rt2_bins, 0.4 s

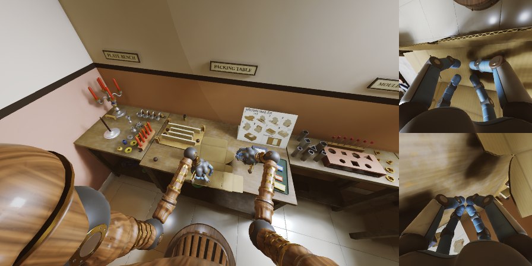R 729 -150 843, 38 56 -74, 58 48 66, 10, tips 0 -15 179, 15 0 179, 0 15 179, -15 0 179. L 517 73 807, -1 -37 -93, -59 75 -30, 37, tips 0 27 177, 29 0 179, 0 -29 179, -29 0 179. Base. Camera 107 17 1755, 64 16 -75, 24 -97 0

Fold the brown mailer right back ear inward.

0 104 138 117 148 139 129 242 128 128 128 128 128 128 128 128 128 128 128 128 128 128 128 128 128 128 171 128 128 128 128 128 128 128 128 128 128 128 128 128 128 128
